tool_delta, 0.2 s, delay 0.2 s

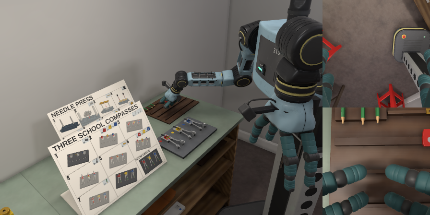R -6 757 1315, -38 87 32, 65 0 76, 18, tips 19 -17 109, 19 17 109, -19 17 109, -19 -17 109. L 208 346 387, 0 100 0, -17 0 99, 112, tips 19 66 131, 19 -66 131, -19 -66 131, -19 66 131. Base. Camera 814, -2 51 86, 100 5 0

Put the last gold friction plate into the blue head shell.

R583571549501501499500t500500500i500499500m500499500r500500500 L500500500500500500500 B500500500
